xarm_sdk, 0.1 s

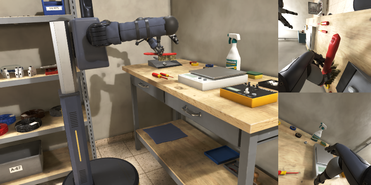R 520 -64 1124, 32 -12 -94, 88 -32 34, 96, tips 15 -12 123, 21 106 124, 4 106 125, -13 107 122, -28 104 102. L 659 327 1028, 63 1 -78, 20 97 17, 30, tips 17 -24 124, 23 -69 126, 5 -68 126, -12 -58 121, -28 -64 109. Camera -169 -1309 1254, 34 89 -29, 93 -37 -6
right.set_servo_cartesian([520.3, -63.9, 1124.3, 160.0, -0.1, 69.9])
right.set_gripper_position(850)
right.move_thumb(14.9, -12.0, 123.1)
right.move_index(21.1, 105.7, 124.2)
right.move_middle(4.0, 106.3, 125.3)
right.move_ring(-12.5, 106.7, 121.6)
right.move_little(-28.1, 104.4, 102.2)
left.set_servo_cartesian([658.8, 326.8, 1027.9, 167.8, 37.5, 161.0])
left.set_gripper_position(264)
left.move_thumb(17.3, -24.0, 124.3)
left.move_index(22.6, -69.4, 126.0)
left.move_middle(5.0, -68.2, 125.8)
left.move_ring(-12.3, -58.5, 121.0)
left.move_little(-27.9, -63.7, 109.3)

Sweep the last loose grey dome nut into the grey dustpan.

right.set_servo_cartesian([520.0, -65.0, 1124.5, 160.0, -0.2, 69.9])
left.set_servo_cartesian([656.9, 319.6, 1032.7, 167.7, 37.7, 160.9])
left.set_gripper_position(134)
left.move_thumb(21.0, -64.6, 107.0)
left.move_index(19.7, -42.1, 115.8)
left.move_middle(4.9, -53.8, 120.0)
left.move_ring(-12.3, -59.6, 121.0)
left.move_little(-27.7, -63.9, 109.3)
